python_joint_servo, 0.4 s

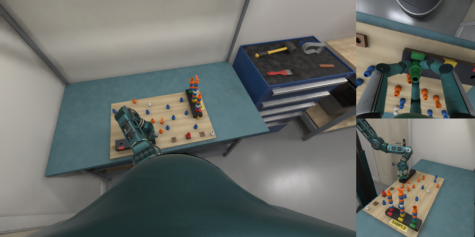R joints -30 28 60 -33 -111 -58, 460 151 59, 0 0 -100, 14 99 -1, 21, tips 0 -19 151, 16 9 151, -16 9 151. Torso joints 840. Base. Camera 99 -3 869, 51 -3 -86, -5 -100 0
arm.servo_j([-0.516, 0.482, 1.040, -0.578, -1.939, -1.008])
arm.gripper.move(0.021)
arm.move_thumb(0.000, -0.019, 0.151)
arm.move_index(0.016, 0.009, 0.151)
arm.move_middle(-0.016, 0.009, 0.151)
torso.move(0.840)
base.move(0.000, 0.000, 0.000)

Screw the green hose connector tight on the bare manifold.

arm.servo_j([-0.511, 0.484, 1.044, -0.565, -1.948, -0.993])
arm.gripper.move(0.025)
arm.move_thumb(0.000, -0.022, 0.151)
arm.move_index(0.018, 0.011, 0.151)
arm.move_middle(-0.018, 0.011, 0.152)
